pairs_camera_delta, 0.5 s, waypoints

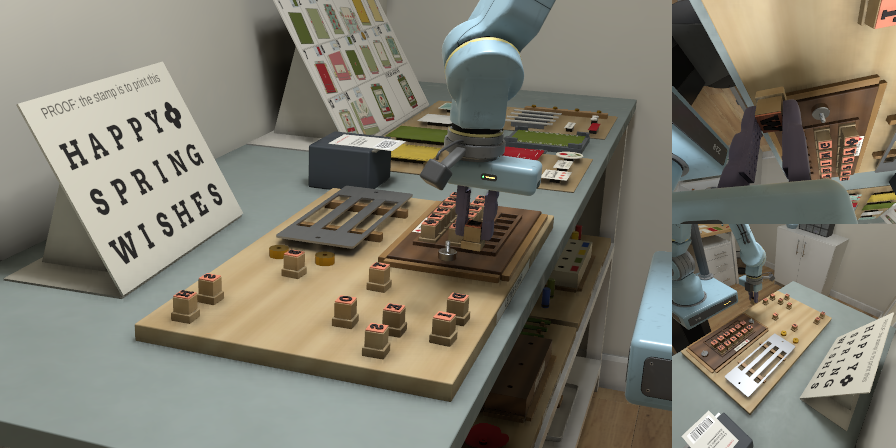R 155 1 1182, -4 94 34, -93 -16 33, 19. Camera 1287, 2 -95 -31

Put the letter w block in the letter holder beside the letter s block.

position x=+62 y=-55 z=+170 rotation rx=+3.7 ry=-0.2 rz=+1.5 grip=-4
